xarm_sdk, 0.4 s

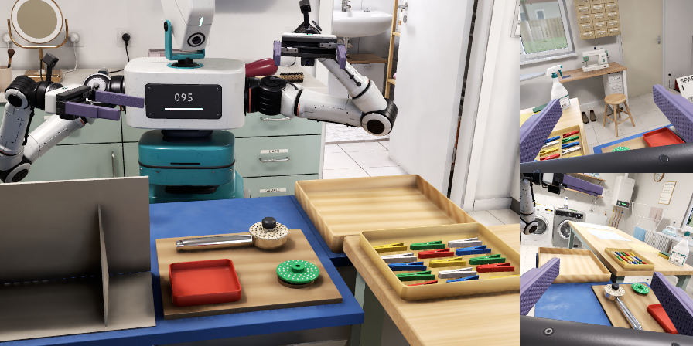R 411 -105 272, 24 97 -7, 97 -24 5, 128. L 446 298 392, 99 -8 -7, -8 -100 2, 128. Base. Camera 1777 137 634, -93 4 -35, 4 100 2
right.set_servo_cartesian([411.0, -105.2, 271.8, 143.3, -85.0, 112.8])
right.set_gripper_position(850)
left.set_servo_cartesian([446.2, 298.1, 391.8, 167.3, -85.9, 8.1])
left.set_gripper_position(850)
base.move(0.0, 0.0, 0.0)

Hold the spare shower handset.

right.set_servo_cartesian([431.7, -88.0, 250.0, 158.3, -79.3, 100.2])
right.set_gripper_position(584)
left.set_servo_cartesian([463.4, 287.2, 354.4, 175.9, -75.3, -0.5])
left.set_gripper_position(584)
base.move(0.5, 0.0, 0.0)
